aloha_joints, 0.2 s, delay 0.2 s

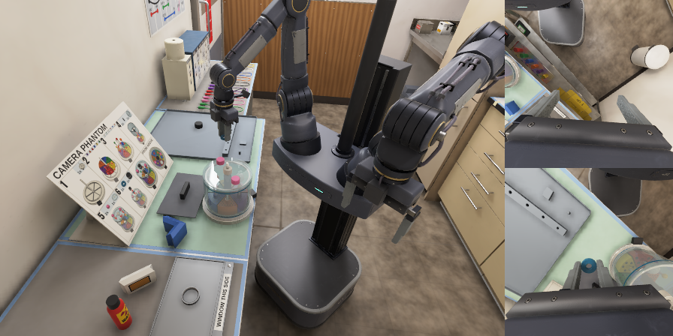R joints -62 16 -76 122 -6 50 -7, 338 -278 174, -1 -1 -100, 3 100 -1, 29. L joints -17 5 -23 94 -18 80 -3, 397 323 307, 0 0 -100, 0 100 0, 110. Torso joints 574. Base. Camera 854 459 758, -52 -58 -63, -76 64 4
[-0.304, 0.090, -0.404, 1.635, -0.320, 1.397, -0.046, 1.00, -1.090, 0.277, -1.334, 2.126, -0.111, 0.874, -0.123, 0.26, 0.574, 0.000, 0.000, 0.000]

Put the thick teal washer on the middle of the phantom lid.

[-0.304, 0.089, -0.404, 1.635, -0.319, 1.398, -0.047, 1.00, -1.057, 0.494, -1.094, 1.860, 0.103, 1.050, -0.076, 0.01, 0.574, 0.000, 0.000, 0.000]
